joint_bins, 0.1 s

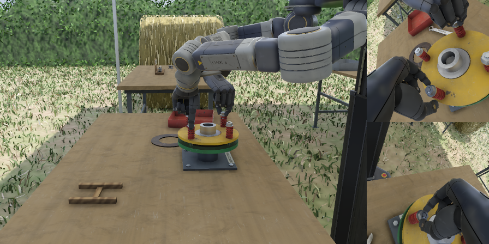R joints 34 81 -97 90 117 -74 -79, 384 -54 155, 0 -1 -100, -61 79 0, 4, tips 13 32 124, 16 59 125, 7 43 69, -10 40 61, -21 40 55. L joints 36 78 -93 79 107 -60 -53, 502 67 151, 0 1 -100, -4 100 1, 17, tips 14 -26 124, 15 -71 126, 7 -44 70, -10 -41 63, -22 -40 57. Torso joints 641. Base. Camera 552 991 424, -3 -96 -28, -100 3 -1

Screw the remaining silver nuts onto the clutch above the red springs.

136 130 124 139 121 145 152 0 129 130 128 129 127 128 128 128 127 128 128 128 128 128 128 128 144 110 139 122 153 165 40 128 128 128 128 129 128 128 128 128 128 128 129 128 128 128 128 128 128 128
